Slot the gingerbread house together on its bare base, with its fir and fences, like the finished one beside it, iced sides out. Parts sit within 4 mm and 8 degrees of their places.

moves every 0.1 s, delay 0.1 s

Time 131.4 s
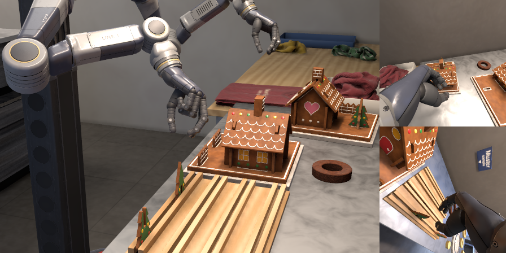C519 R493599518478586454594506467028t515525624i523568625m506568625r490540566l479539559e411561517 L561579658492587451401501517012t515467624i521440625m504439625r488439621l473437609e481584707

R482498449498500498500e464487501
R482498449e469487502
R482499449499501498500e473487503
R482501449499501498500e477488503
R482505450498500499500e482490503
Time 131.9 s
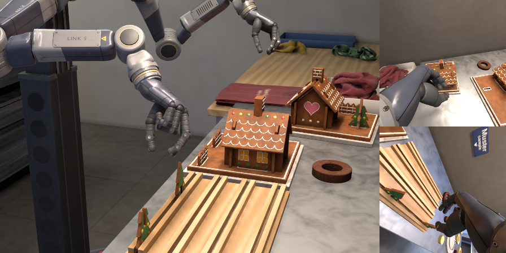C519 R482599489480586452594503466028t515525624i523568625m506568625r490540566l479539559e391554518 L561579658492587451401501517012t515467624i521440625m504439625r488439621l473437609e481584707

R482510452498500499500e486493503
R484516458499501498500e492498503
R488523469
R493526481499500499500
R497521492
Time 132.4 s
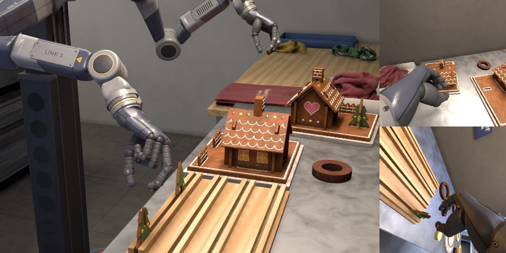C519 R474608467481585451594500465028t515525624i523568625m506568625r490540566l479539559e385551520 L561579658492587451401501517012t515467624i521440625m504439625r488439621l473437609e481584707

R499513499
R499505502
hold
R499499501
hold
R500503501t500504500i500495500m500495500
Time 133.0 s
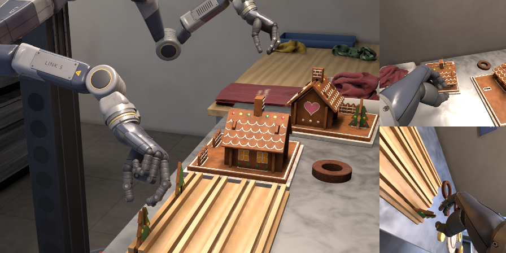C519 R474613465482585450594500465028t515525624i523568625m506568625r490540566l479539559e385555522 L561579658492587451401501517012t515467624i521440625m504439625r488439621l473437609e481584707

R501510501
R501515501t500504500i500495500m500495500
R501518502t500501500i500499500m500499500
R500520501t500504499i500498499m500498499
R499521501t500501500i500499500m500499500
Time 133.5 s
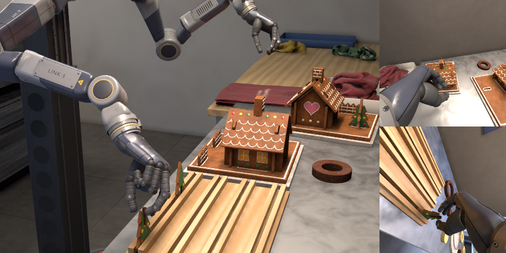C519 R475619465482585450594500465019t515529624i523563625m506563625r490540566l479539559e387558523 L561579658492587451401501517012t515467624i521440625m504439625r488439621l473437609e481584707

R499519501t500502500i500498500m500498500
R499515501t501507498i500496499m500496499r500500498l500500498e505504501
R499511501t500500501i500501500m500501500r499500500l501500500e504502499
Rr500500501l500500501e502502500
Rl500500501
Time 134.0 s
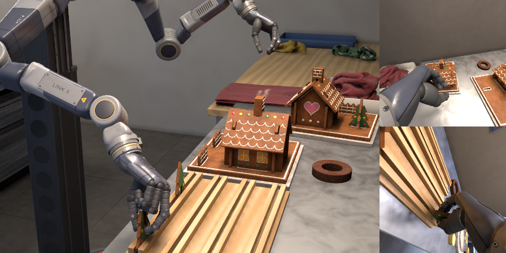C519 R475629465482585450594500465011t516534623i523560625m506560624r490540565l479539558e389563525 L561579658492587451401501517012t515467624i521440625m504439625r488439621l473437609e481584707

Rt500499500
R499501500
Rt501506500i498497500m498496501
Rt501511498i498493498m498493497
Rt501512498i498493498m499493497
Rt502514496i499493497m500493496
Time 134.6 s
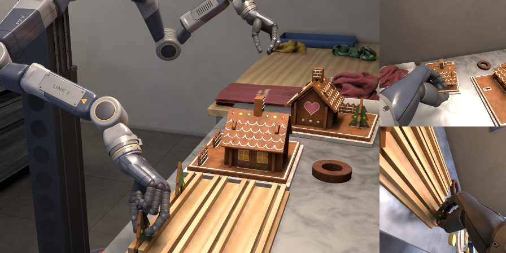C519 R475629466482585450594500465008t516536624i522560625m505559625r490540566l479539560e389563525 L561579659492587451401501517012t515467624i521440625m504439625r488439621l473437609e481584707

Rt502516494i499493497m500493496
Ri500493497
hold
hold
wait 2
R499495500
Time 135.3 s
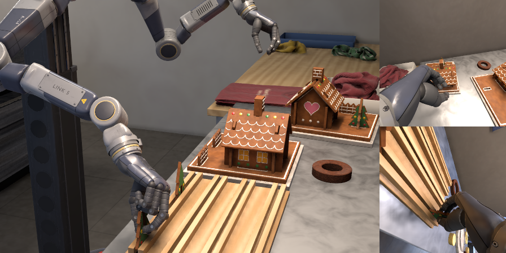C519 R474629465482585450594500465002t516539624i522556623m504556622r490540565l479539559e389563525 L561579659492587451401501517012t515467624i521440625m504439625r488439621l473437609e481584707

R500490501
R500485500
R500482500
R499483501
R499487501i499494498
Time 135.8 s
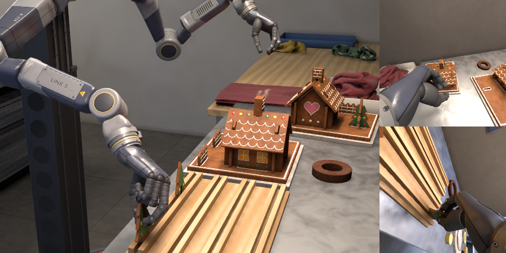C519 R475624465482585450594500465002t517539624i522556623m504556622r490540566l479539560e388560524 L561579658492587451401501517012t515467624i521440625m504439625r488439621l473437609e481584707

R499493501
hold
hold
hold
hold
R500499502
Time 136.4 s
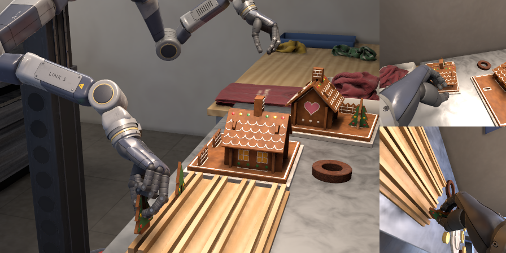C519 R474620465482585450594500465002t517539623i522557624m504556622r490540566l479539560e387559523 L561579658492587451401501517012t515467624i521440625m504439625r488439621l473437609e481584707

hold
hold
hold
R501489503
R503477507500499500500
R509470518
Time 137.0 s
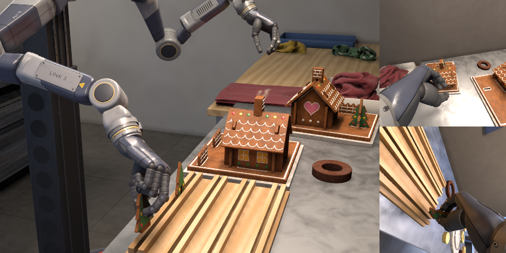C519 R475619466482585450594500465002t517539623i522557624m504556622r490540566l479539560e387558523 L561579658492587451401501517012t515467624i521440625m504439625r488439621l473437609e481584707

R516468530
R521472538500499501500e513497492
R524478542e519499491
R526484544e525505493
R526487545500499501500e529508494
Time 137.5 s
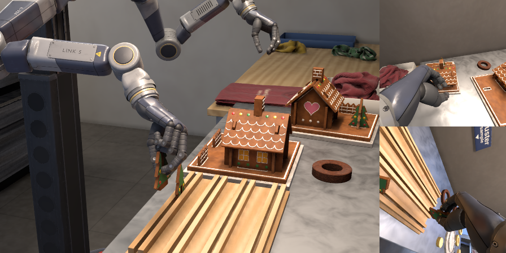C519 R485604482482585450594500467002t517539623i522557624m504556622r490540566l479539560e391556519 L561579658492587451401501517012t515467624i521440625m504439625r488439621l473437609e481584707

R525488545e533507494
R525489546500499500500e537506495
R526490546500499500500e541506497
R526490545e545504499
R526490546500499501500e548503501
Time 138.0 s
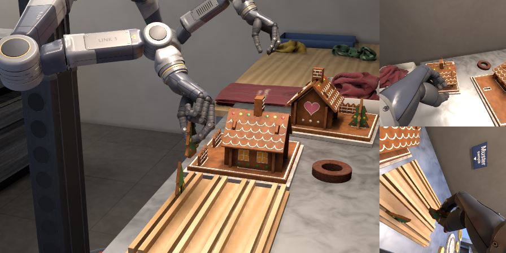C519 R500597507482585450595501469002t517539623i522557624m504556622r490540566l479539560e410560516 L561579658492587451401501517012t515467624i521440625m504439625r488439621l473437609e481584707

R525490546500498501500e549502505
R525490545e550500508
R526490545500499500500e551498512
R526490546e551497516
R525490546500499500500e550495520
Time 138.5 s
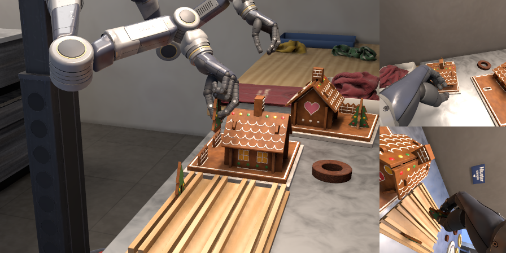C519 R516592532483584449596502471002t517539623i522557624m504556622r490540566l479539560e437560519 L561579658492587451401501517012t515467624i521440625m504439625r488439621l473437609e481584707

R525490545e548493523
R525490545500498500500e546492527
R526490545e543491530
R526490545500499500500e541489533
R525491546500499500500e537488536
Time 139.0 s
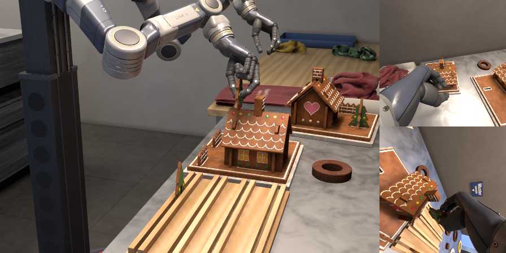C519 R531587557483584449596502472002t517539623i522557624m504556622r490540566l479539560e463556533 L561579659492587451401500517012t515467624i521440625m504439625r488439621l473437609e481584707

R525493545500498500500e533488538
R525499544500498500500e529489540
R524508543e523493541
R521519539500499500500e516499540
R518530532e510503536
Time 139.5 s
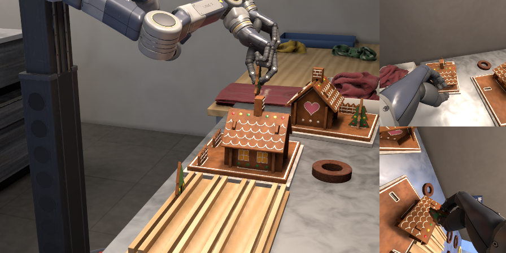C519 R546586582483584448597503474002t517539623i522557624m504556622r490540566l479539560e481550554 L561579659492587451401501517012t515467624i521440625m504439625r488439621l473437609e481584707

R512539522
R507543514501499499500
R503545506
R500544502
R499540500
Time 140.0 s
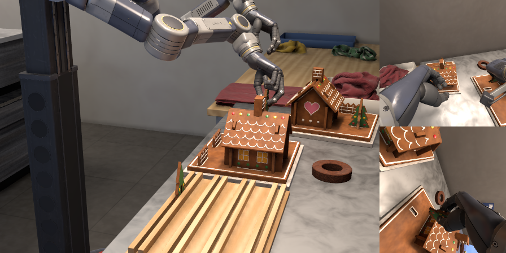C519 R554607594483584448597504475002t517539623i522557624m504556622r490540566l479539560e483555569 L561579659492587451401501517012t515467624i521440625m504439625r488439621l473437609e481584707

R499534499
R498525499
R498516499
R499507500500500500500
Re502497502
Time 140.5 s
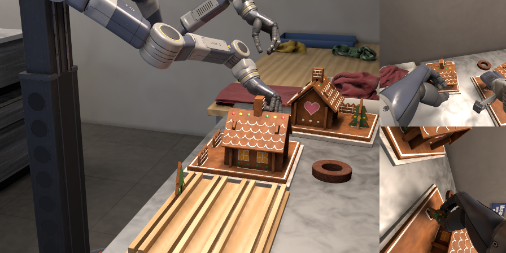C519 R554624594484584448597503475002t517539623i522557624m504556622r490540566l479539560e480561574 L561579659492587451401501517012t515467624i521440625m504439625r488439621l473437609e481584707

hold
hold
hold
hold
R498499498
hold
